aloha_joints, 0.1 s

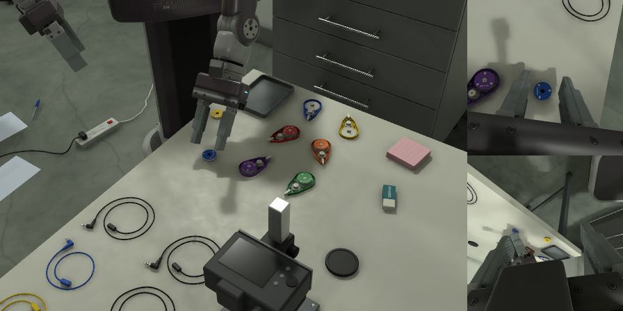R joints 41 16 0 127 36 48 20, 352 -313 170, 24 37 -90, -97 1 -26, 94. L joints -28 35 32 83 141 16 26, 539 -110 43, 50 -46 -73, -68 -73 -1, 41. Torso joints 605. Camera 1347 -279 777, -70 19 -69, 30 95 -4
[-0.490, 0.615, 0.566, 1.446, 2.466, 0.276, 0.460, 0.43, 0.713, 0.274, 0.002, 2.208, 0.636, 0.829, 0.344, 1.00, 0.605]

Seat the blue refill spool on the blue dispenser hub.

[-0.493, 0.631, 0.558, 1.437, 2.454, 0.274, 0.469, 0.43, 0.714, 0.274, 0.002, 2.208, 0.637, 0.830, 0.343, 1.00, 0.605]
